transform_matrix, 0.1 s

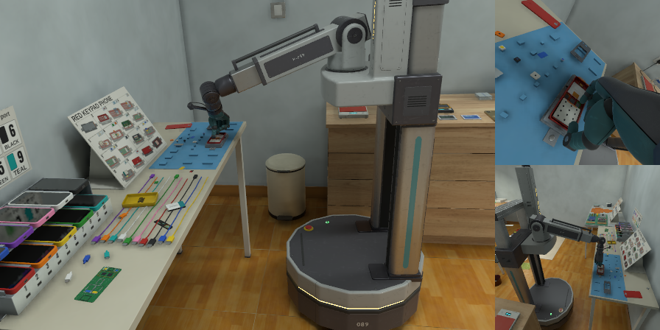R 578 -6 818, 1 11 -99, -10 -99 -11, 20, tips 17 21 106, 17 75 105, 6 36 86, -8 31 77, -18 32 69. Base. Camera 283 1623 1405, 10 -91 -40, -99 -8 -7
matrix: 0.995 -0.097 0.008 0.578 -0.097 -0.989 0.112 -0.006 -0.003 -0.112 -0.994 0.818; gripper: 0.020; thumb: 0.017 0.021 0.106; index: 0.017 0.075 0.105; middle: 0.006 0.036 0.086; ring: -0.008 0.031 0.077; little: -0.018 0.032 0.069
base: 0.000 0.000 0.000

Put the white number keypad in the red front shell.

matrix: 0.995 -0.096 0.000 0.564 -0.096 -0.995 0.035 -0.004 -0.003 -0.035 -0.999 0.825; little: -0.018 0.032 0.071
